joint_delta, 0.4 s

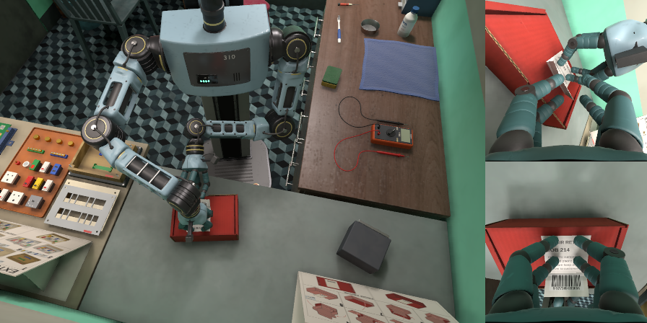R joints 78 27 -85 81 -101 87 -33, 524 -106 885, 1 0 -100, -5 -100 0, 21, tips 19 -18 131, 19 19 131, -19 19 131, -19 -19 131. L joints 25 -3 -77 100 -39 -89 -136, 436 -110 908, 91 -5 -40, 34 -47 82, 24, tips 18 29 131, 19 -11 131, -19 -11 131, -19 30 132. Torso joints 687. Base. Camera 823 47 1834, -48 1 -88, 7 100 -3

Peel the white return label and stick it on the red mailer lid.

R493498496492498494493503t500498500i500501502m500500501r500504500 L460499513526465499610500t500500500i500500500m500501500r500500500 B500500500
